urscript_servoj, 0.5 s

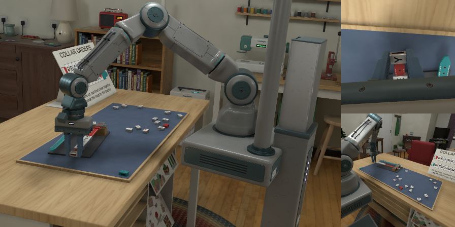R joints -20 54 38 90 -39 51 -39, 453 397 56, 1 -1 -100, 94 35 0, 27. Torso joints 517. Camera -403 1466 601, 42 -86 -28, -89 -45 6
servoj([-0.3415, 0.9375, 0.6635, 1.5664, -0.6885, 0.8988, -0.6724])
rq_move(192)
set_torso([0.517])

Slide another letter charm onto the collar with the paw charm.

servoj([-0.2419, 0.9179, 0.6858, 1.6329, -0.7184, 0.8748, -0.7060])
rq_move(215)
set_torso([0.518])
